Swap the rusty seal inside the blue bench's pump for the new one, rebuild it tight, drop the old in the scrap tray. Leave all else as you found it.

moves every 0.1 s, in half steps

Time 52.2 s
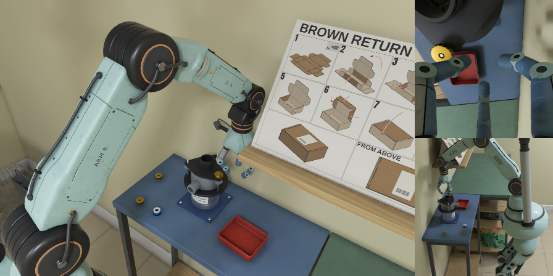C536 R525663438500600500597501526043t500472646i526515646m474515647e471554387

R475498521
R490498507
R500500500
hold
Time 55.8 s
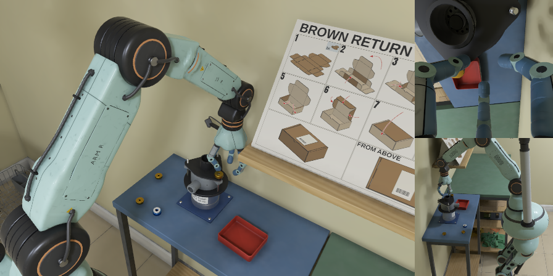C536 R519662438500600500597500526044t500471646i526515646m474515647e467551386

R489500467
R501500461t500498501
R518498461
R529500474t500506499
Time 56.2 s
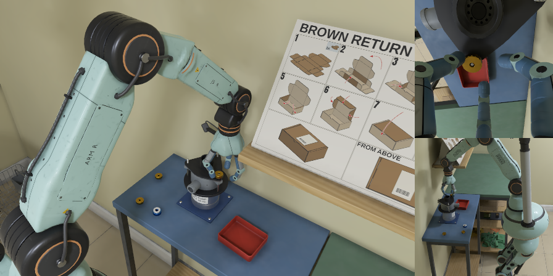C536 R517662431500600500597500525049t500463648i526515646m474515647e466549383

R534500490t500509498
R539500504t500510498
R541500512t500512497
R529500528
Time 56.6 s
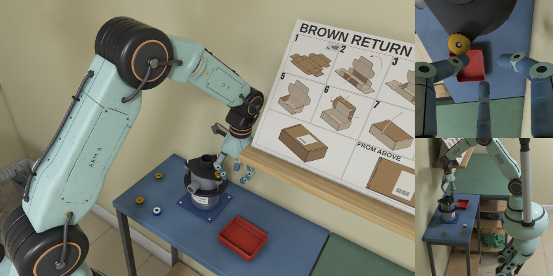C536 R525662431500600500597500526043t500472646i526515646m474515647e470551383

R509500541t500500499
R483500544t500497501
R464500538t500496501
R471500523
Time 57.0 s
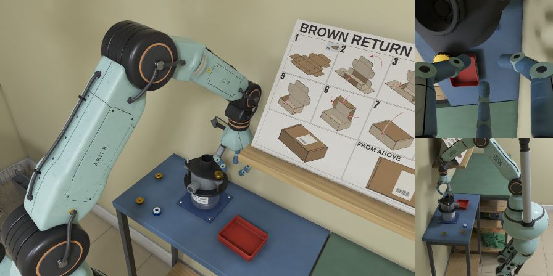C536 R523662440500600500597500526043t500471646i526515646m474515647e469554388

hold
hold
hold
R487500488
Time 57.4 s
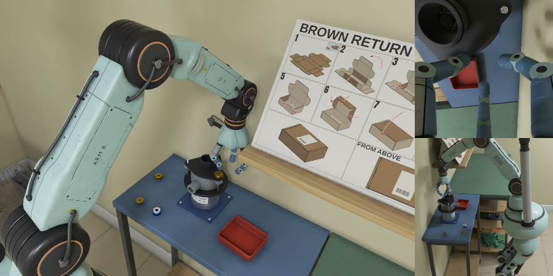C536 R521662441500600500597500526044t500470646i526515646m474515647e469553388

R473500476
R478498469
R489500467
R503500462
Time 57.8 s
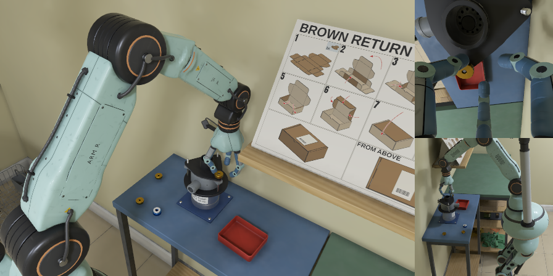C536 R516662436500600500597500525046t500467647i526515646m474515647e466550384

R517500463
R528500476t500507499
R536500492t500509498
R539500504t500511498
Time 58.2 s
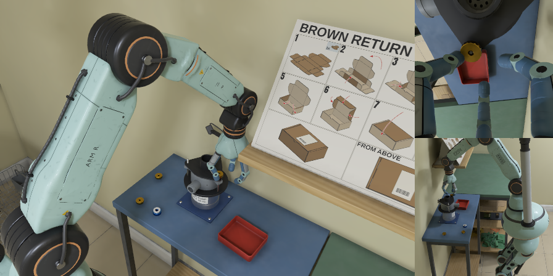C536 R521662429499600500597501526049t500463648i526515646m474515647e467549382

R538500513t500512497
R526500529t500506499
R509500541t500499500
R483500544t500496501
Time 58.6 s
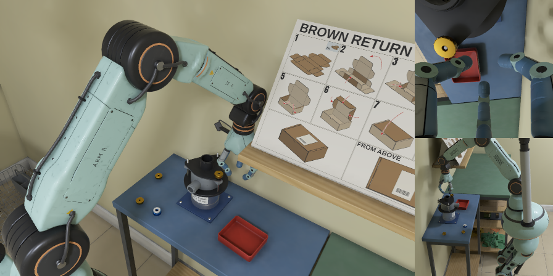C536 R526662435500600500597501526042t500474646i526515646m474515647e471553386

R462500534
R460498510
R466500485
R477500471
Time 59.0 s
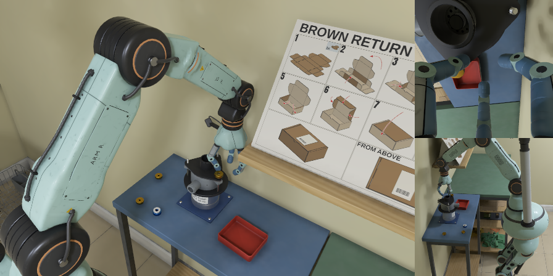C536 R519662438500600500597500526044t500470646i526515646m474515647e467551386

R488500466
R503500462
R517498463
R528500476t500507499
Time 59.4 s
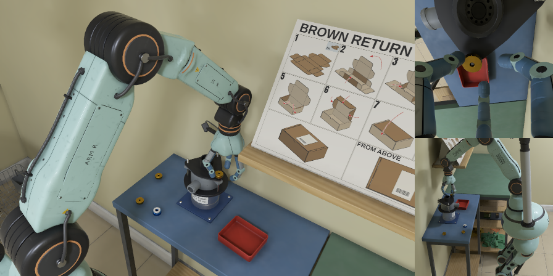C536 R517662431500600500597500525049t500463648i526515646m474515647e465549383

R537500490t500509498
R540500502t500511498
R539500511t500512497
R528500530
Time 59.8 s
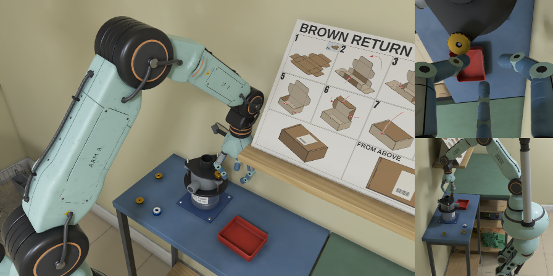C536 R525662431500600500597500526043t500472646i526515646m474515647e469551383

R508500543t500499500
R483500544t500496501
R462500534
R460500508
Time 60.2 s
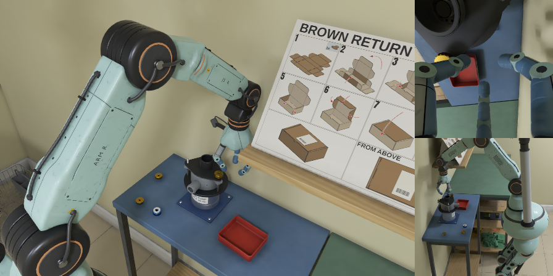C536 R522662440500600500597500526044t500471646i526515646m474515647e469553387

R467500484
R477500471
R489500467
R501500461
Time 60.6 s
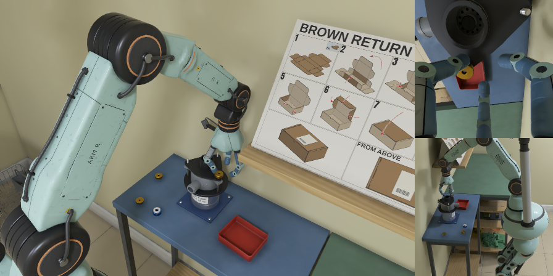C536 R516662436500600500597500525046t500467647i526515646m474515647e465549384

R513500462
R502502474t500506499
R483502485t500507499
R473500503t500505499
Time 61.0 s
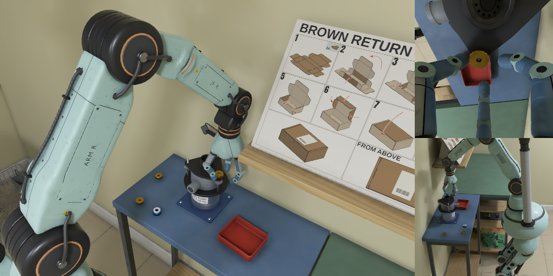C536 R516662429500600500597500526044t500470647i526515646m474515647e464547381

R475500514t500501500
R488500513t500499500
hold
R500500500
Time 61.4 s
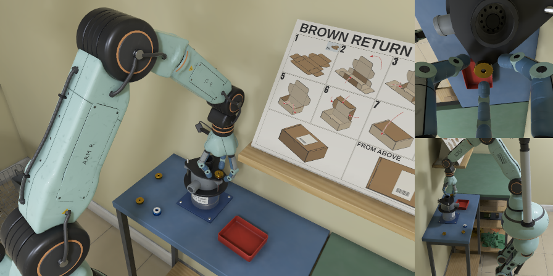C536 R513662432500600500597500526044t500470647i526515646m474515647e463547382

hold
hold
hold
Rt500505500i496498500m505497500
hold
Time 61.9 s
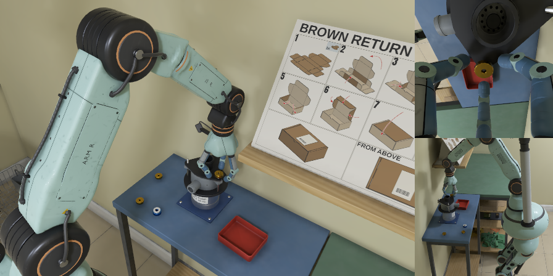C536 R512662432500600500597500526043t500471647i526515646m475515647e463547382

Rt500505500i496498500
Rt500505500i496498500m505497500
Rt500505500i496498500m505497500
Rt500505500i496497500m505497500
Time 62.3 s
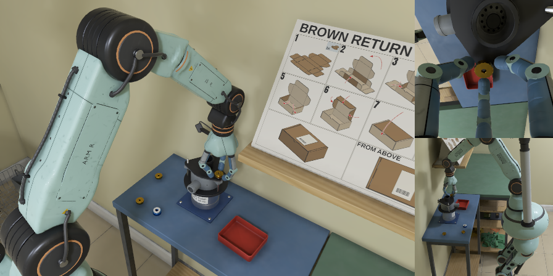C536 R512662432500600500597500526030t500478647i521512646m481511647e463547382

Rt500505500i496497500m505497500
Rt500505500i496497500m505497500
Rt500500499i496498500m500499499
Rt500503499i498499499m504497498
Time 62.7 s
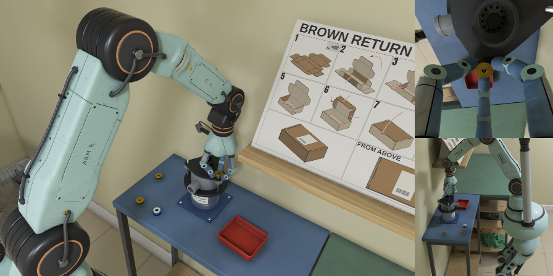C536 R512662432500600500597500526023t500481647i517510647m483510648e463547382

Rt500507497i494496497m509495496
Rt500509497i492495496m511494495
R500494500
R500482500i491496496m510493495
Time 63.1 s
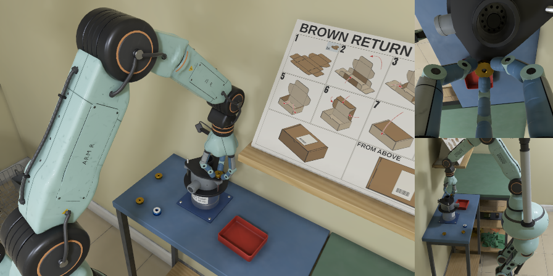C536 R512662432500600500597500526021t500482647i517509646m485510647e463547382

R496462502m509493495
R492444504
R484446505500492500500
R477464511500478500500
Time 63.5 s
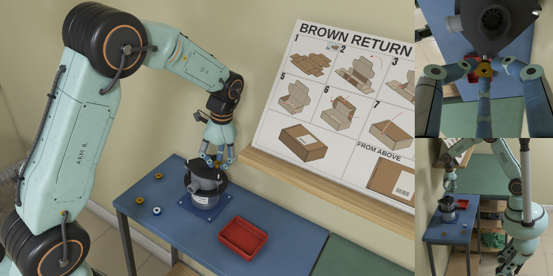C536 R511651432500600500596500528021t500482647i517509646m485510647e458544378

R464482518500454500500
R447494525500428500500
R431504534500410500500
R421512537499404502500t500509496i489495495m511492495
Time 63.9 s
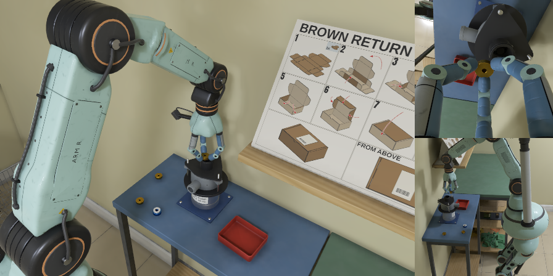C536 R502649437501600500577499564021t500482647i517509646m485510647e453542378

R417516539499400502500t500510496i488494494m512491494
R421522537500400503500t500511495m512491493
R431526534502404501500i488494494
R439534530502406501500
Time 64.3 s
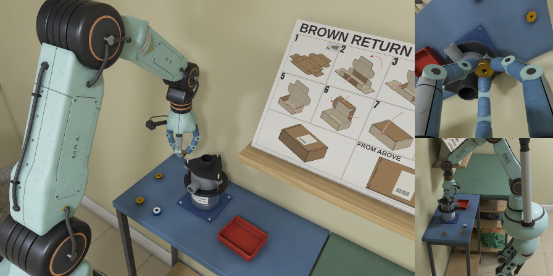C536 R484653445500600500513500599021t500482647i516509646m485509647e449542381

R448538524500418503500
R461538519499442502500
R471548513500468500500
R473566513t500509496i490495495m510492494
